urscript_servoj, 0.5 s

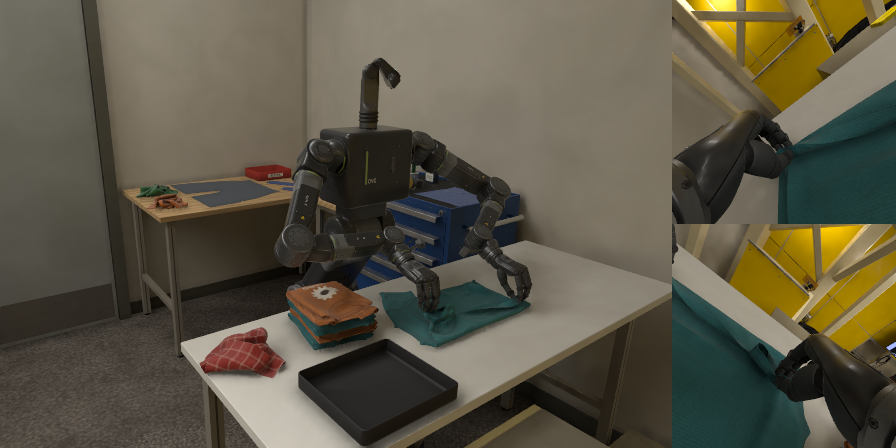R joints 42 39 -83 121 -11 -81 86, 424 -105 854, 34 0 -94, 94 0 34, 0, tips 15 41 123, 21 54 126, 4 53 125, -13 48 122, -27 49 109. L joints 49 46 -84 107 -8 -61 90, 507 181 834, 38 1 -93, -93 0 -38, 0, tips 17 -43 122, 22 -58 125, 4 -57 125, -13 -54 122, -28 -55 110. Torso joints 343. Base. Camera 1303 -1098 1482, -77 57 -29, 59 81 2
servoj([0.7400, 0.6843, -1.4468, 2.1091, -0.1858, -1.4064, 1.5033]) # right
rq_move(255) # right
set_thumb([0.015, 0.041, 0.123]) # right
set_index([0.021, 0.054, 0.126]) # right
set_middle([0.004, 0.053, 0.125]) # right
set_ring([-0.013, 0.048, 0.122]) # right
set_little([-0.027, 0.049, 0.109]) # right
servoj([0.8486, 0.8068, -1.4708, 1.8637, -0.1418, -1.0597, 1.5688]) # left
rq_move(255) # left
set_thumb([0.017, -0.043, 0.122]) # left
set_index([0.022, -0.058, 0.125]) # left
set_middle([0.004, -0.057, 0.125]) # left
set_ring([-0.013, -0.054, 0.122]) # left
set_little([-0.028, -0.055, 0.110]) # left
set_torso([0.343])
set_base([0.000, 0.000, 0.0000])

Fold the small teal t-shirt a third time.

servoj([0.6860, 0.6811, -1.4695, 2.0789, -0.2572, -1.3819, 1.5384]) # right
set_thumb([0.017, 0.054, 0.118]) # right
set_index([0.021, 0.044, 0.122]) # right
set_middle([0.005, 0.049, 0.123]) # right
servoj([0.8079, 0.8048, -1.4716, 1.8587, -0.2268, -1.0570, 1.6141]) # left
set_thumb([0.016, -0.052, 0.118]) # left
set_index([0.021, -0.050, 0.122]) # left
set_middle([0.005, -0.054, 0.123]) # left
set_ring([-0.013, -0.053, 0.122]) # left
